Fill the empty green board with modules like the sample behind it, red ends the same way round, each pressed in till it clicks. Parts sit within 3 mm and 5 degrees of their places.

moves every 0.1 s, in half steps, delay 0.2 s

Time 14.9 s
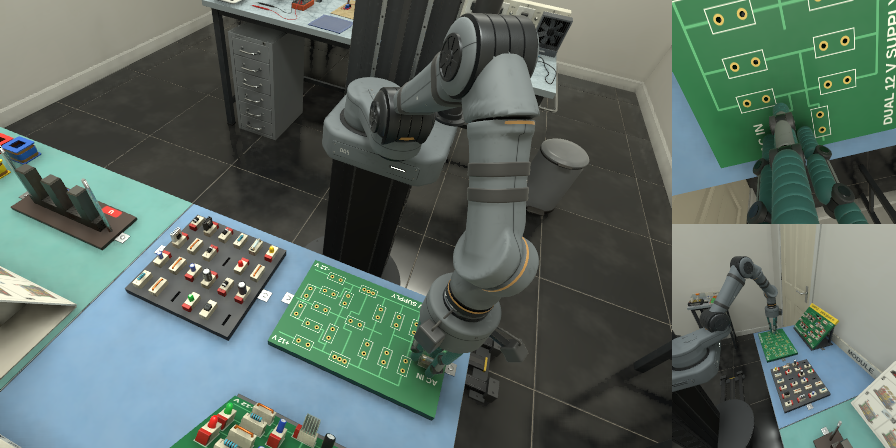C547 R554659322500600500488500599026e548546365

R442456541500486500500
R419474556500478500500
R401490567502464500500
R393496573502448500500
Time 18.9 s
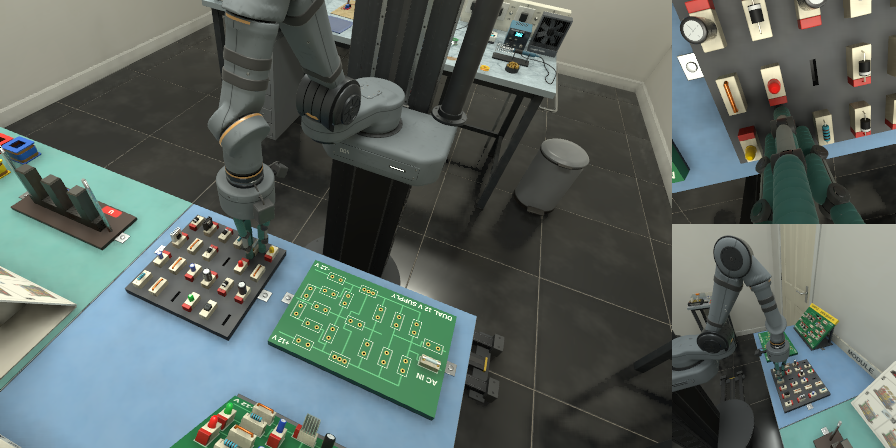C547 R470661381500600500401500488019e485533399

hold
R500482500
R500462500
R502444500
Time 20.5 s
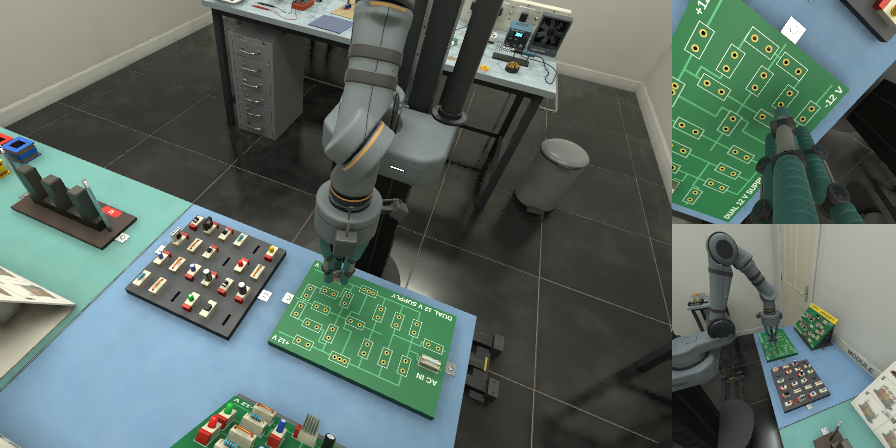C547 R516646354499600501422499562019e521528394

R613500439498574500500
R609504441498556500500
R601510443498540500500
R582522452498526498500
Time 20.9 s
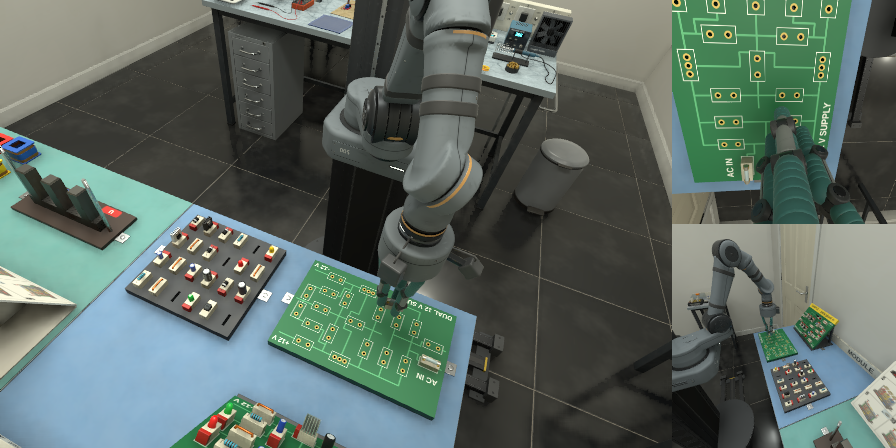C547 R540647341500600501469499595019e538532384

R560534465498518498500
R535540478498510498500
R518536489
R504522496498502498500
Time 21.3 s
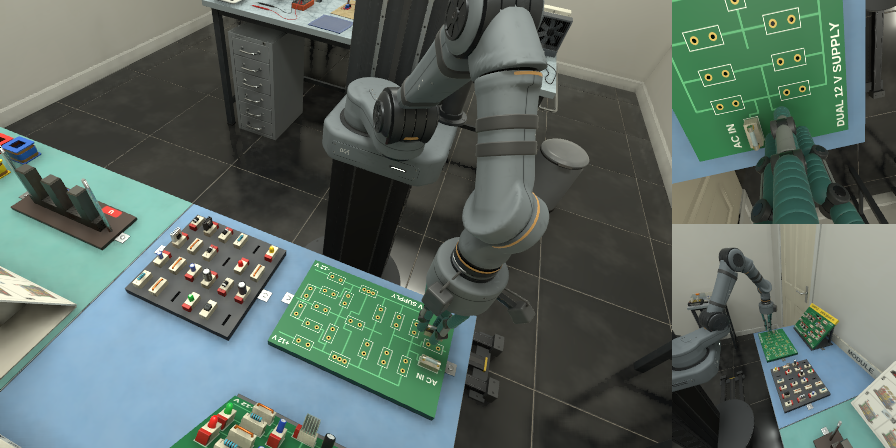C547 R556652332500600501487499599019e549538375

hold
hold
hold
R500504500
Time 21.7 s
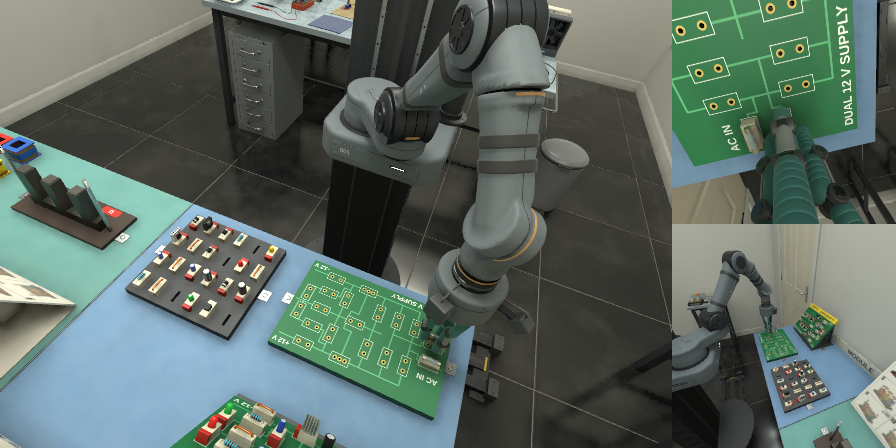C547 R558656331500600500488500599019e551541372

R500508500500498500500
R500512500
R500514500
R500518500
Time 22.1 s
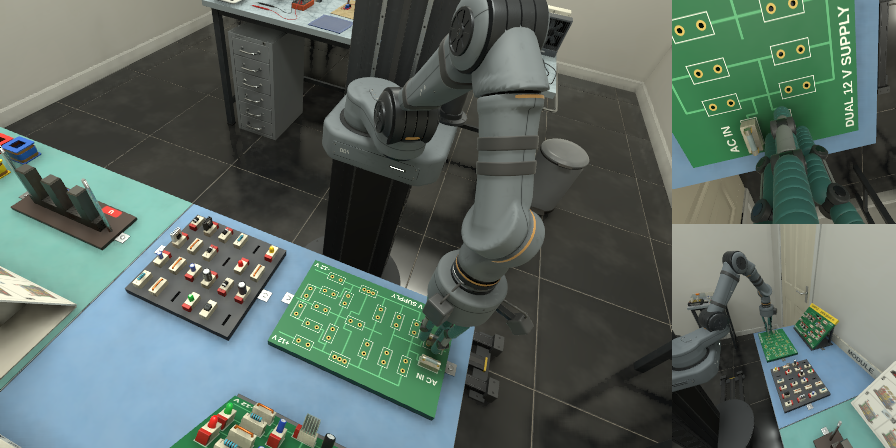C547 R558657331500600500488500599019e551541371

R500522500
R500524500
R500526500
R500526498
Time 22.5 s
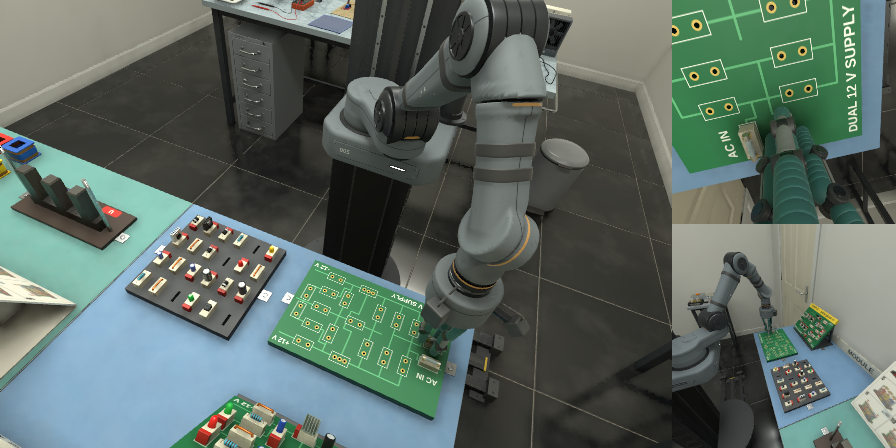C547 R558660331501600499488501599019e551542370

hold
R500510500
R500500500
R500498500
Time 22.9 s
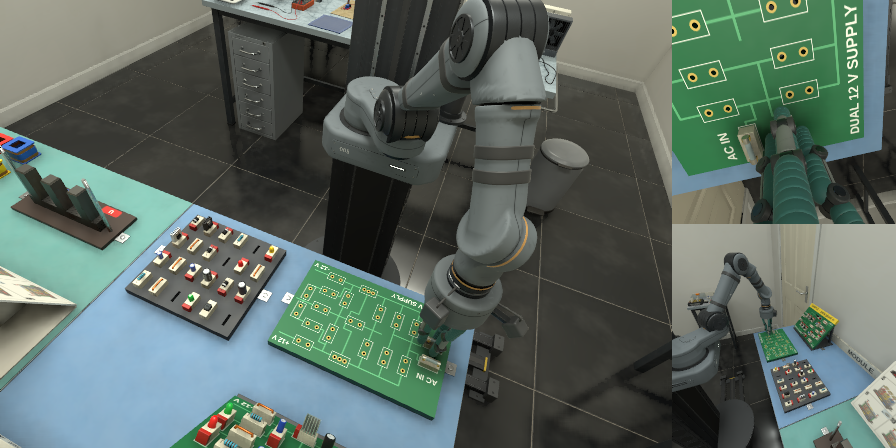C547 R558660331501600499488501599019e551543369

hold
hold
R500496500500500500510
R500496500500500500508
hold
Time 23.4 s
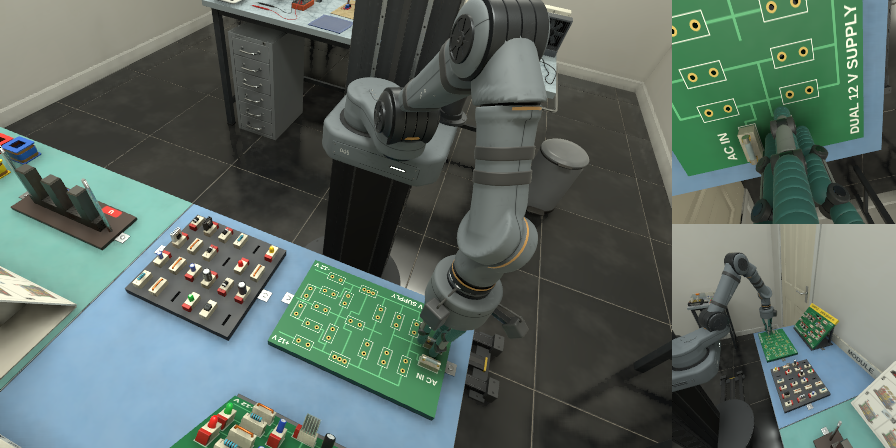C547 R558660331501600500488501599019e551542370

hold
R500490500
R498468500500500502500
R486450507500498502500
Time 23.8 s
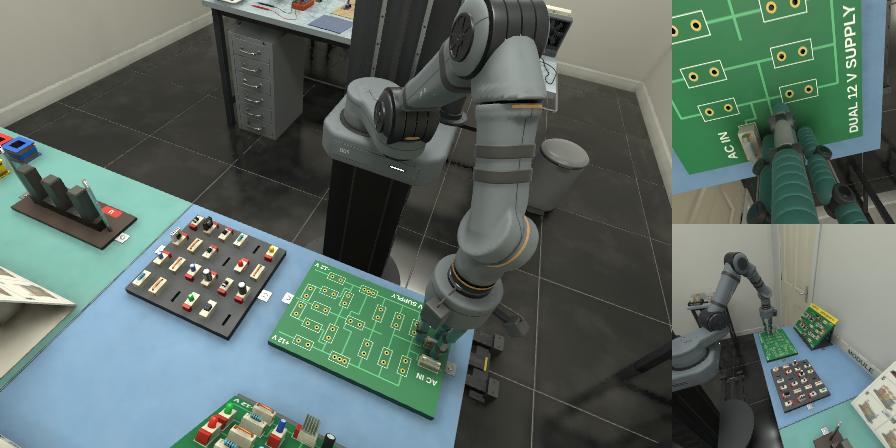C547 R558660331501600499488501599027e551542370

R463446520500494500500
R434458535502488500500
R406476550502480500500
R391490559502470500500
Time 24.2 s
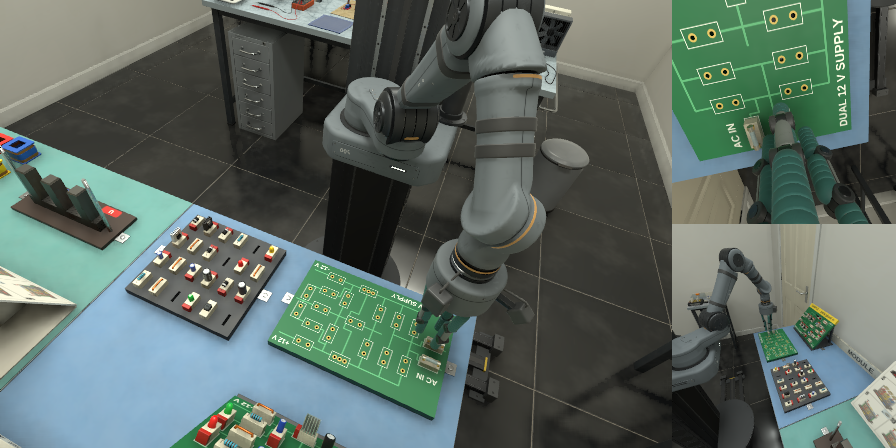C547 R554651332500600499486501599027e548537376

R385498564502460500500
R383500564502450502500
R383500562500438502500
R383500562500428502500
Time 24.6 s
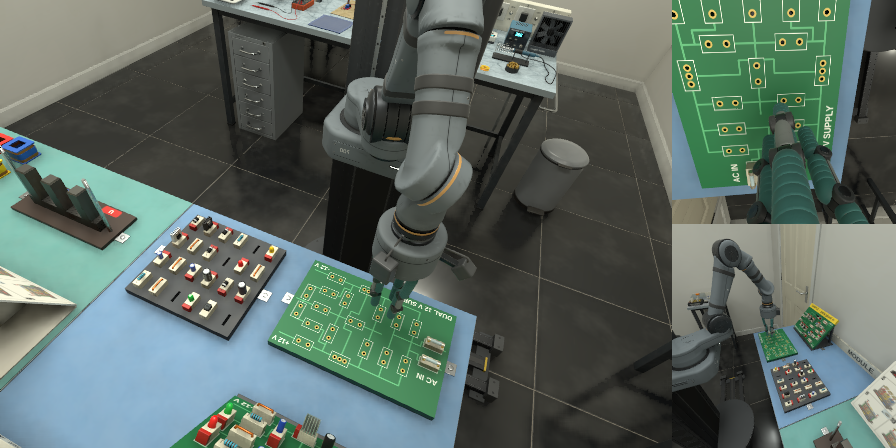C547 R532648344501600499465501594027e534531385

R383500564502420500500
R383500564502418500500
R381502564502420502500
R383500564502426502500
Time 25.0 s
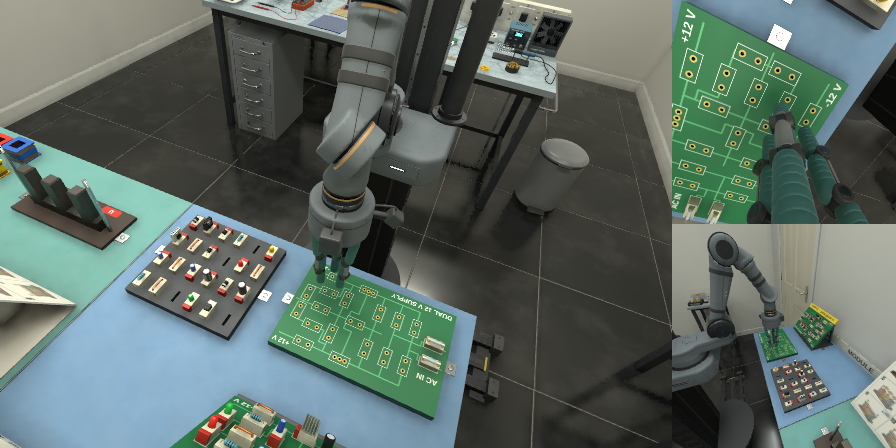C547 R507647358500600499424501565027e518528395

R383500564500434502500
R385500562500446500500
R387500561502458500500
R394502555502470502500
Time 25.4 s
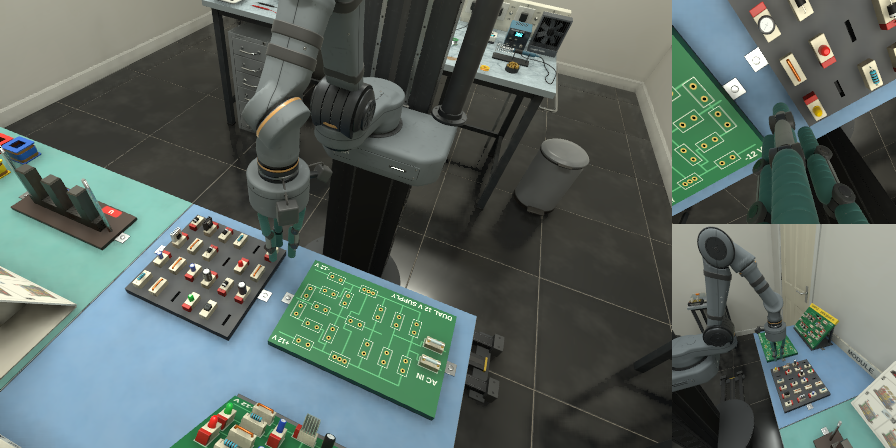C547 R482647372500600499401500516027e501528404

R408504548500480502500
R428508539500488502500
R445512529500492502500
R467512518
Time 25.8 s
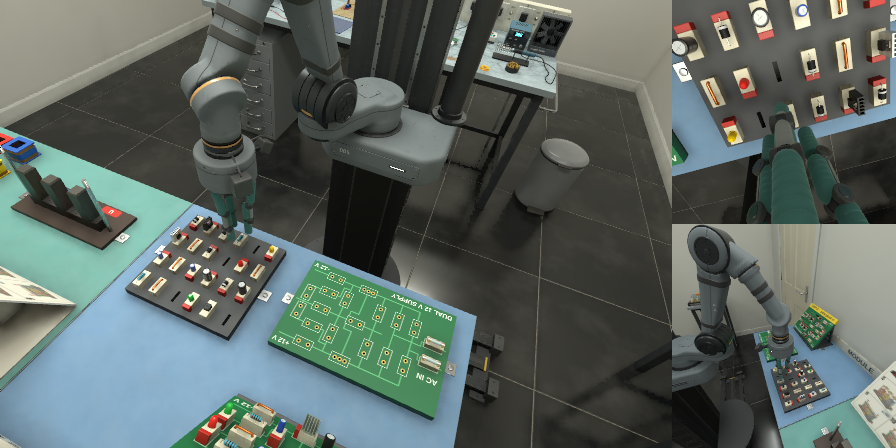C547 R460648384501600500400501492027e486529411

R484506507
hold
hold
hold
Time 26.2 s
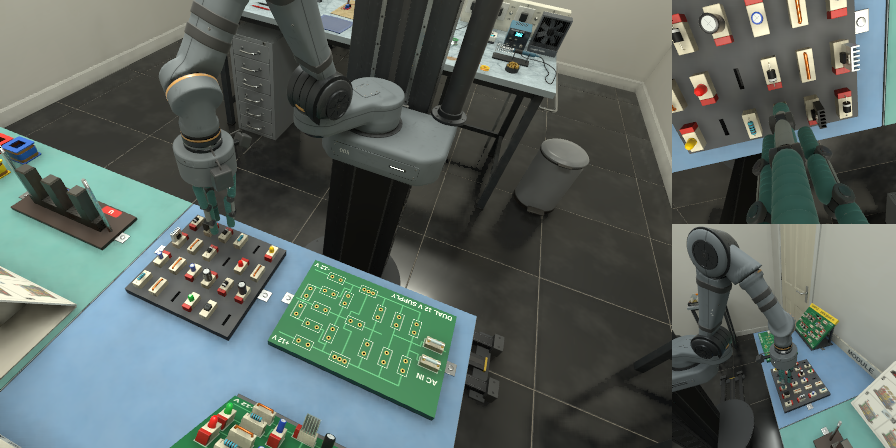C547 R452650388501600500401501488027e480530413

R502516498
R504532498
R504542500
R502542500
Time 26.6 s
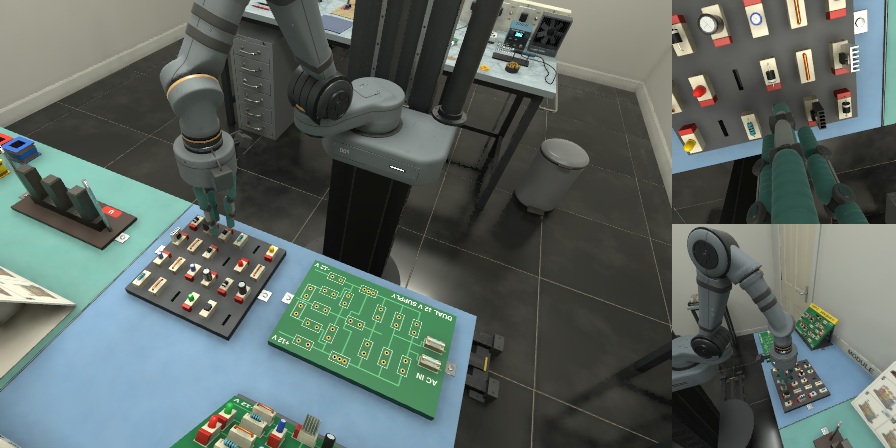C547 R452651388500600500401500488027e479531412

R500532500
R498520500
R500508500
hold
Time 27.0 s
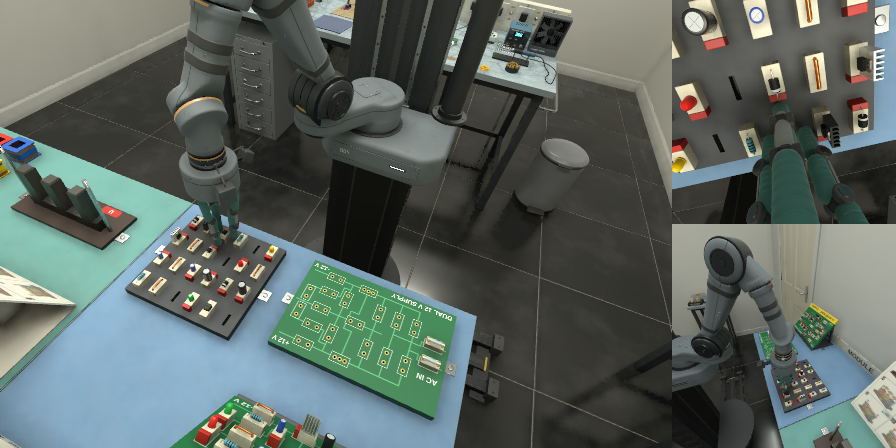C547 R453660388500600500401500488027e474534407

hold
R500500500500500500473
hold
hold
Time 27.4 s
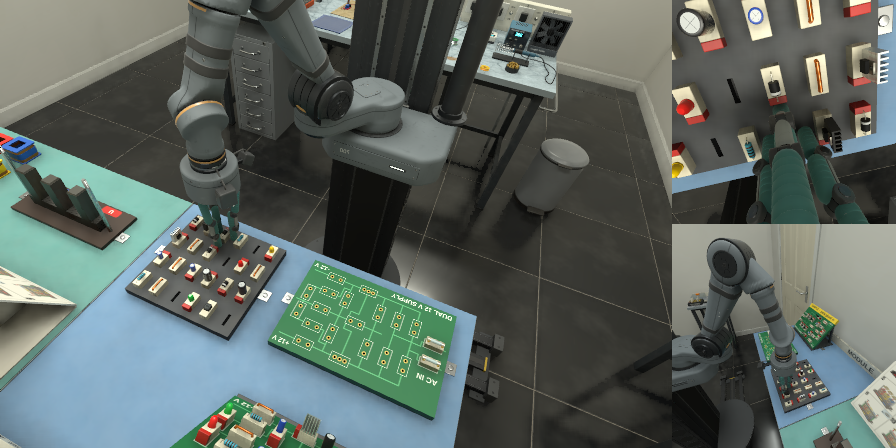C547 R453661388500600500401500488027e474535406

hold
hold
hold
hold
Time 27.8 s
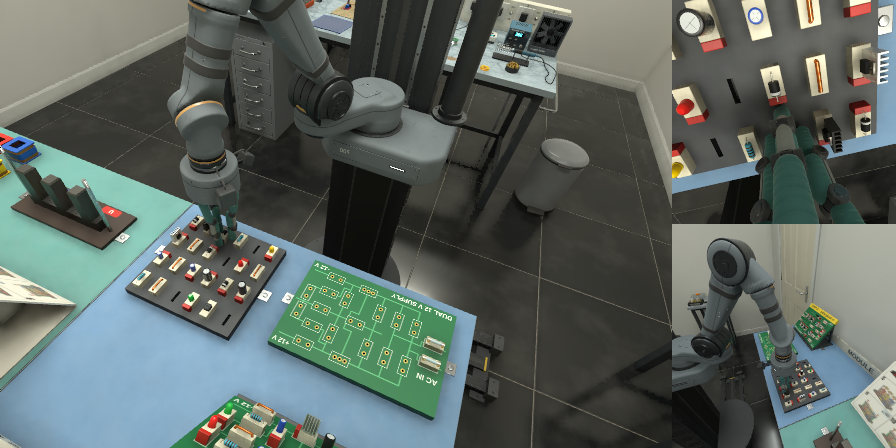C547 R452661388500600500401500488020e474535406

hold
hold
hold
R500482500
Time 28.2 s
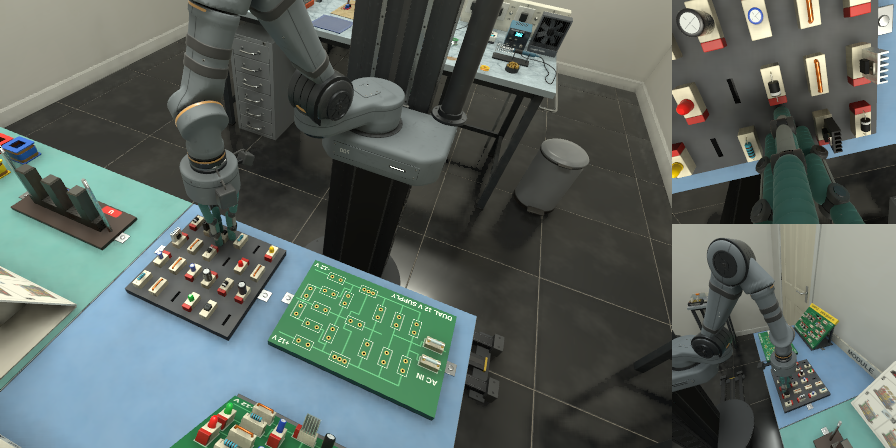C547 R452661388500600500401500488019e474535406

R502462500
R506448496500502500500
R516446489500504500500
R543458470502514500500
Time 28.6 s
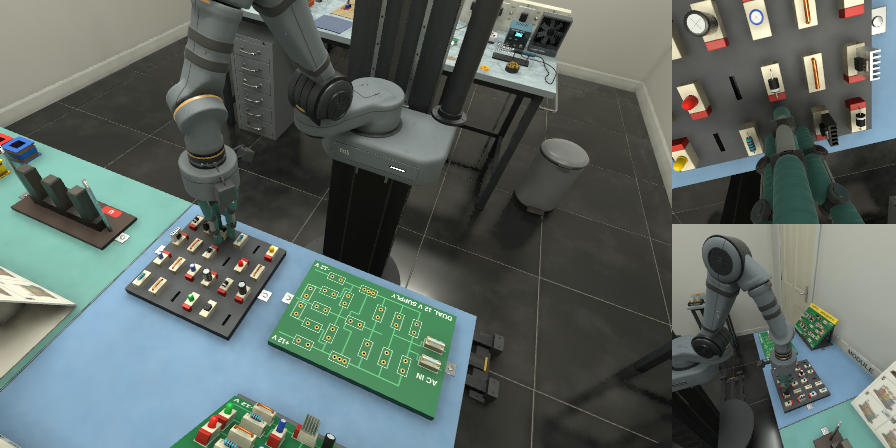C547 R453657388500600500401500488019e476533409

R570474451502526500500
R593488434502544500500
R603496427500562500500
R599500431500580498500
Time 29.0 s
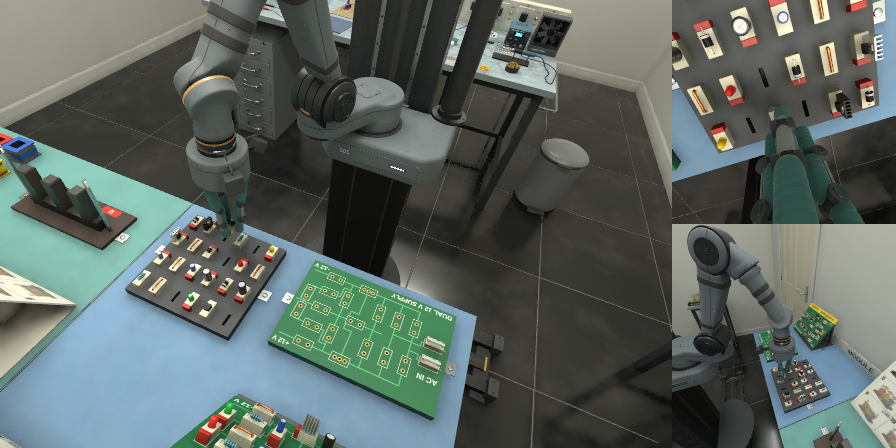C547 R461648382500600500400500499019e488529410

R591500436498592498500
R579500444498598500500
R572500451498598500500
R566500453500598500500
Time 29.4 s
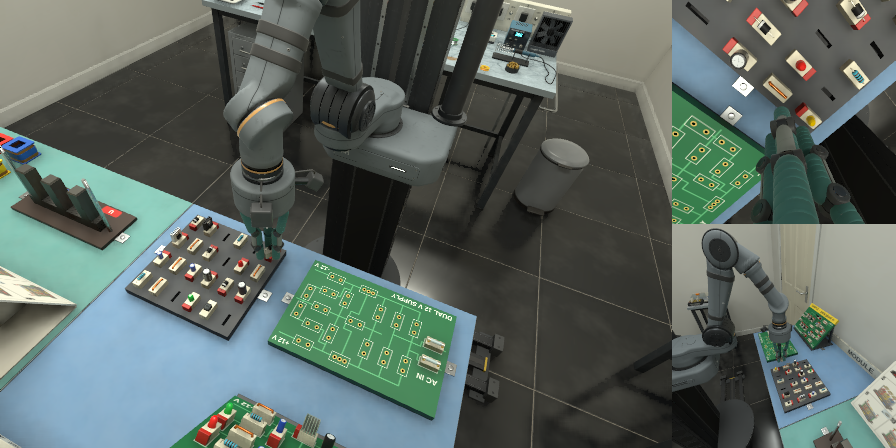C547 R482647367500600500414500552019e502528400

R562500455500598500500
R560500457498598500500
R560500457498598500500
R562500457498598500500
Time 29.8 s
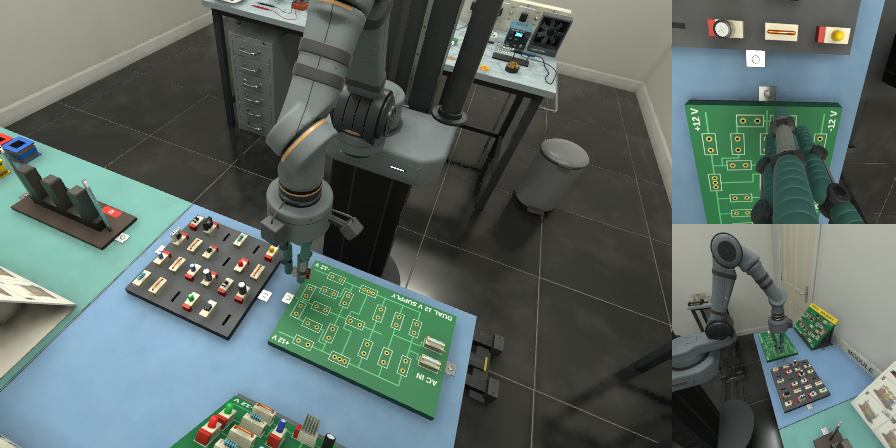C547 R496647357500600501470499596019e513529392

R562500455500598500500
R568500453500598500500
R574500448498598500500
R585500440498596500500
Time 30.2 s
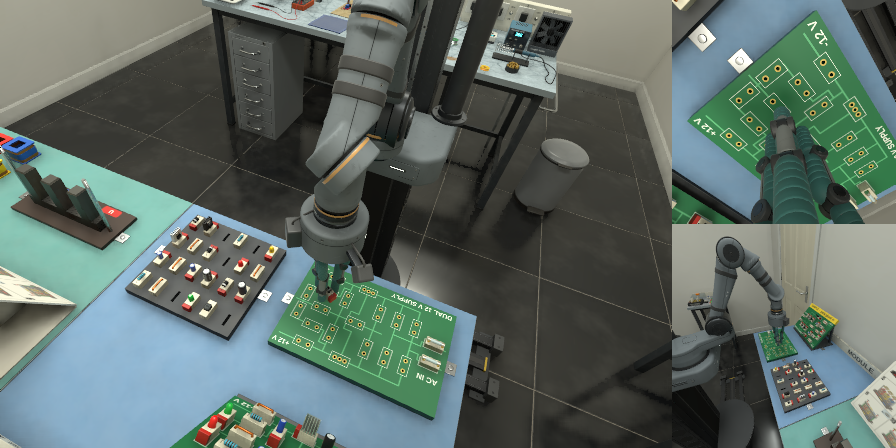C547 R509647348500600500541500591019e523531386

R595500431498590500500
R597504431500572500500
R591510436500554500500
R576520446498538500500
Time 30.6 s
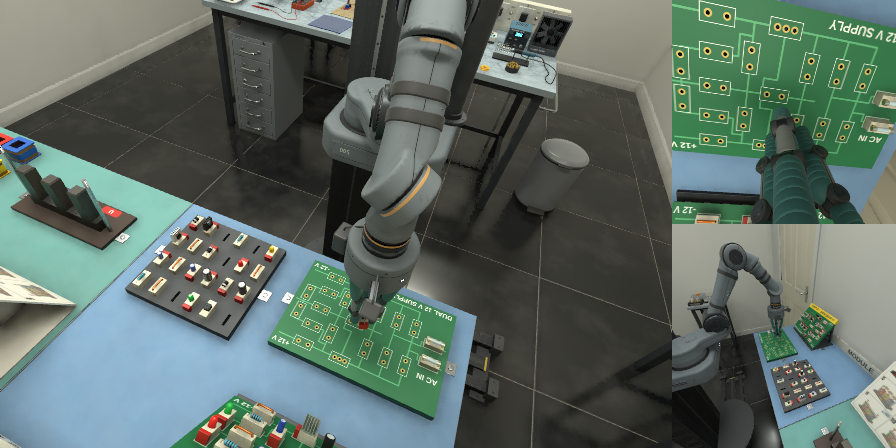C547 R527647335500600500590500543019e535535379

R556530459498524498500
R531536477498512498500
R512534491
R500522498
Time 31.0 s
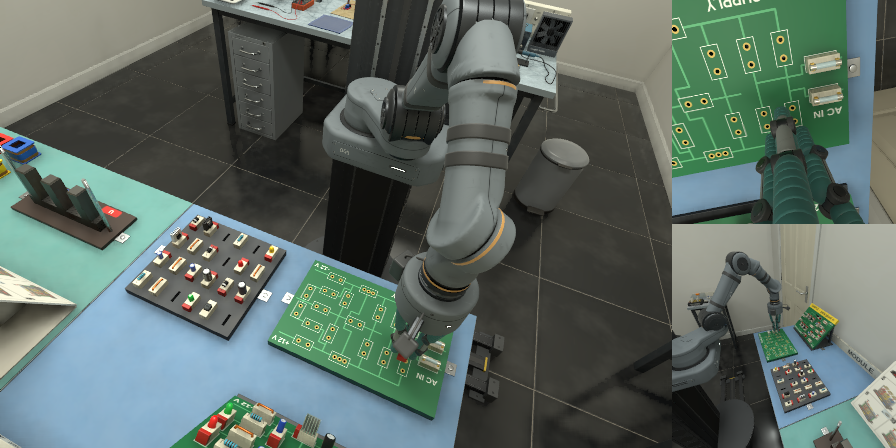C547 R544651323499600501599500514019e546542370

hold
hold
hold
R500502502
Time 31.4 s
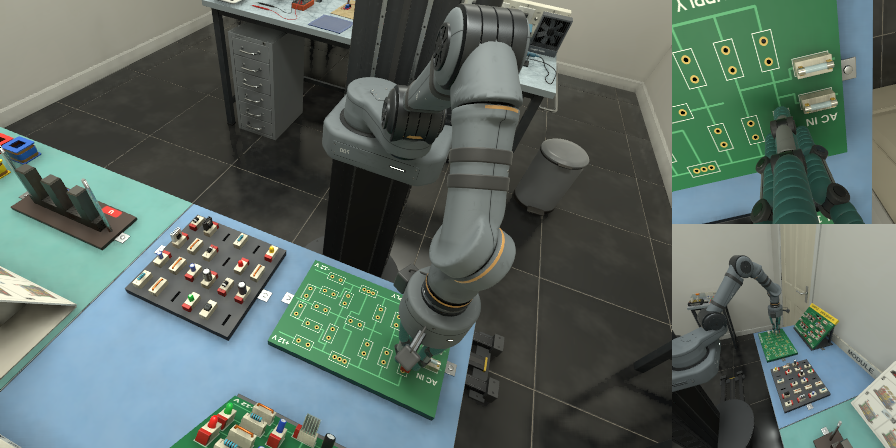C547 R545656322500600500599500512019e546545367

R500508502
R500512500
R500516500
R500518500
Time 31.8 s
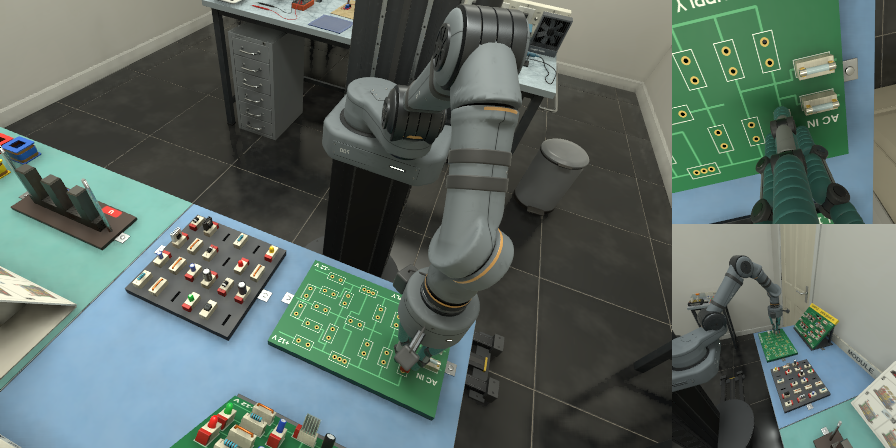C547 R545657322500600500599500512019e546545367

R500522500
R500524500
R500528500
R500528500
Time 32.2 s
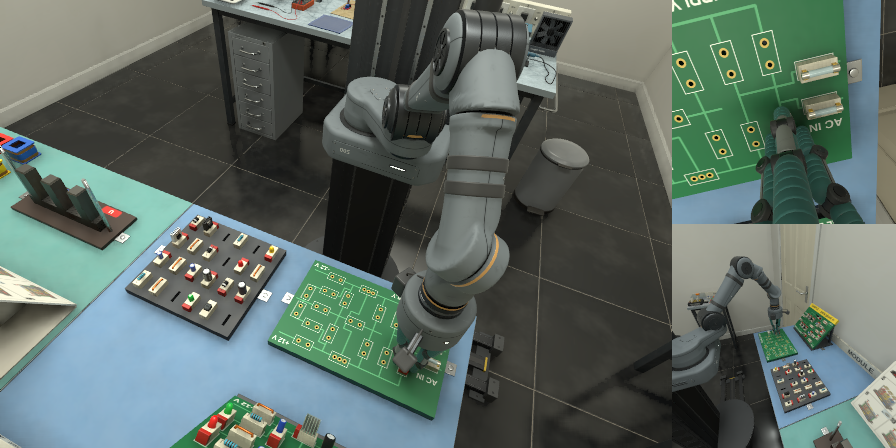C547 R545659322500600499599500512019e546546366

hold
R500512500
R500500500
R500498500
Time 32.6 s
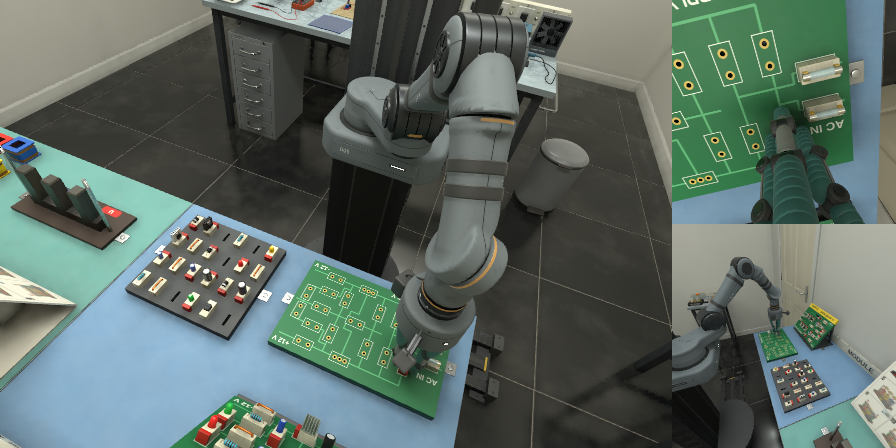C547 R545660322500600499599500512019e547547365

hold
hold
R500498500500500500510
R500498500500500500507
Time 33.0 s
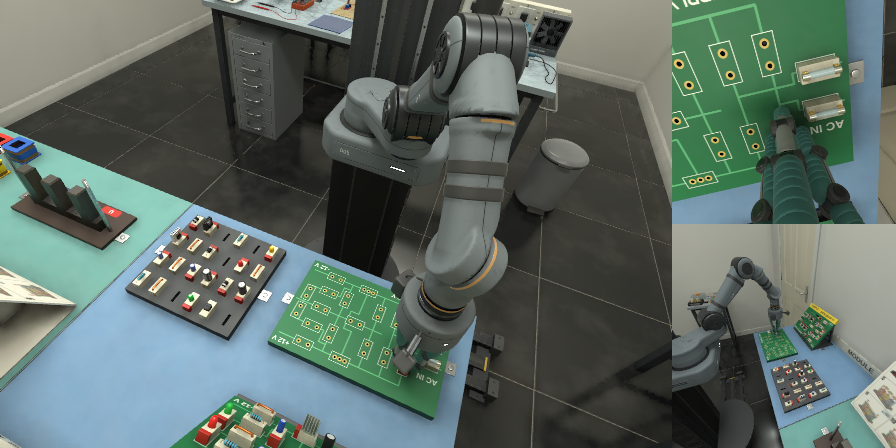C547 R545660322500600500599500512019e546547366

hold
hold
R500488500
R500466500
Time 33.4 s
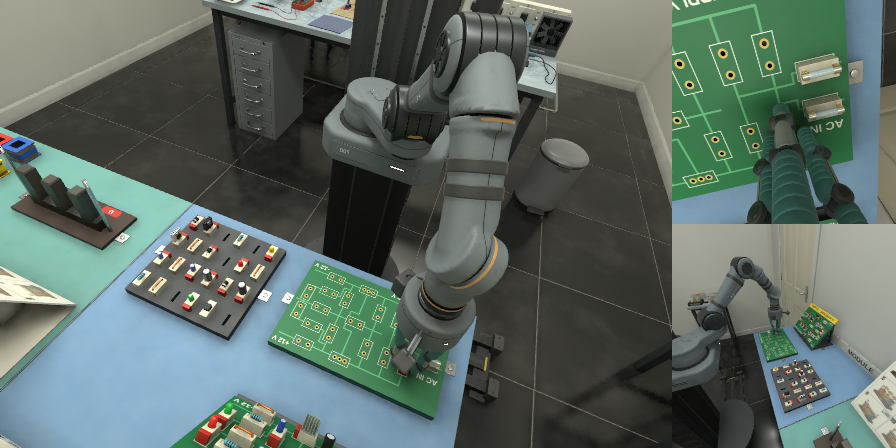C547 R545660322500600500599500512026e547546366

R496448502
R488442507
R467454520
R436474537
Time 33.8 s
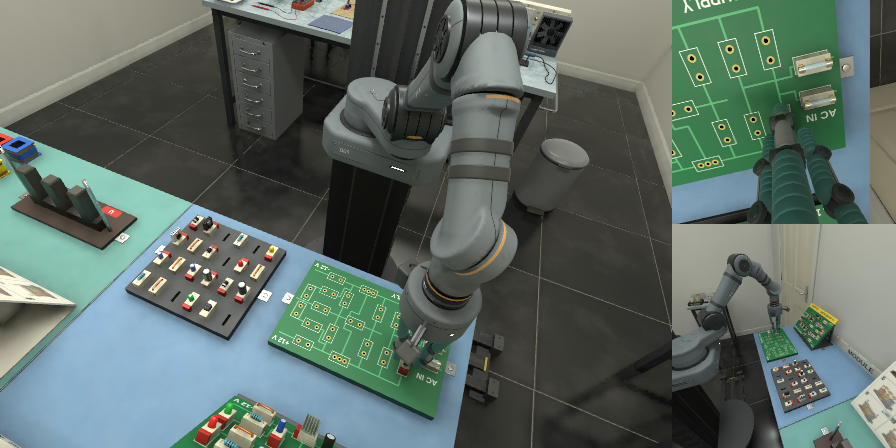C547 R544652322500600499599500512026e546543369

R408488550
R391496561
R385500565
R385500565
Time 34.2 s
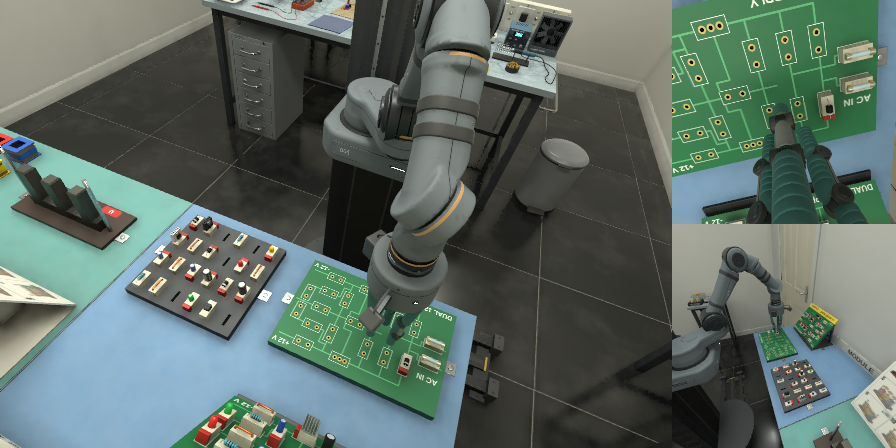C547 R529647331500600499599500512026e539537376

R385500565
R387500567
R385500565
R385500565
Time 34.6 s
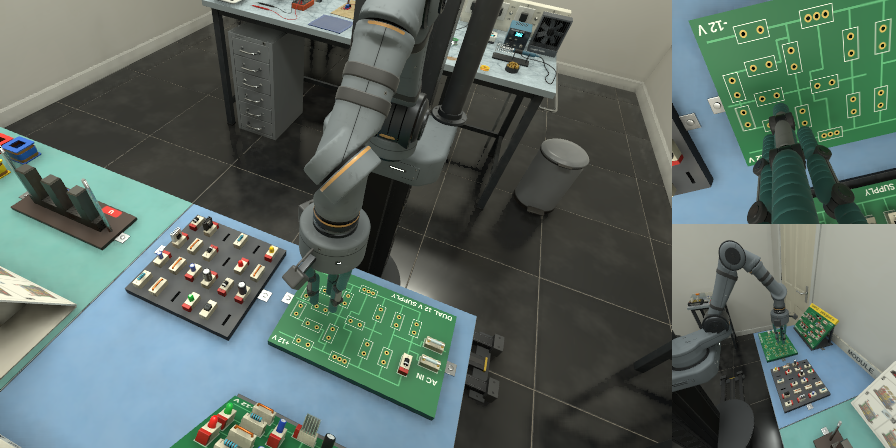C547 R505647345500600499599500512026e525533384

R385500565
R385500565
R387500565
R389500563
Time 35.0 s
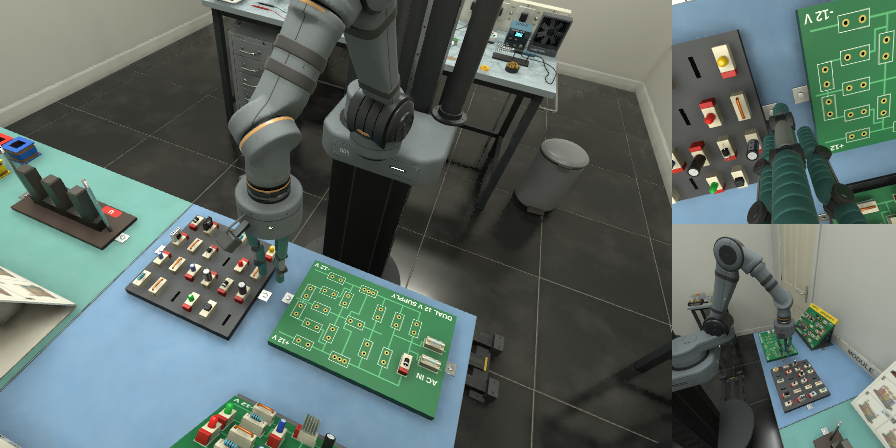C547 R480647360500600499599500512026e511532391

R399502559
R412506550
R430512539
R447518529
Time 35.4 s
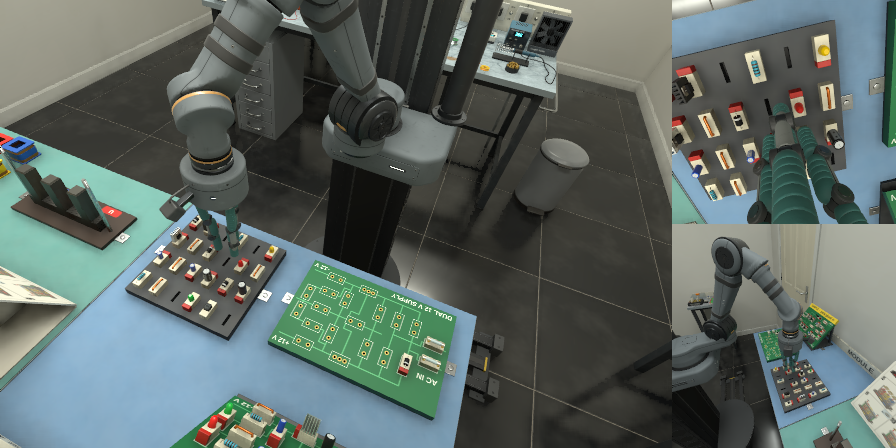C547 R458647373501600500599500512026e495533397

R469516519
hold
R498500500
hold
